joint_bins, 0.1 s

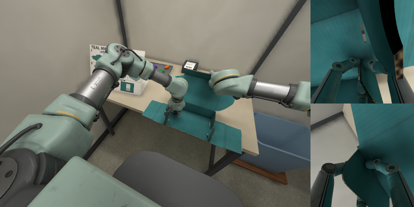R joints 95 19 -103 98 57 -87 0, 688 -45 233, 86 1 -50, -25 87 -42, 22, tips 0 -20 145, 15 9 144, -19 7 144. L joints 95 20 -124 87 103 -64 12, 566 117 15, 17 0 -99, -24 97 -4, 0, tips 0 10 142, 6 -3 143, -4 -3 142. Torso joints 336. Base. Camera 96 34 591, 62 29 -73, 42 -91 0

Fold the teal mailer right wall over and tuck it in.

121 127 125 126 107 126 137 17 128 129 128 127 127 127 129 128 128 128 128 128 128 128 128 128 15 128 128 128 128 128 128 128 128 128 128 128 128 128
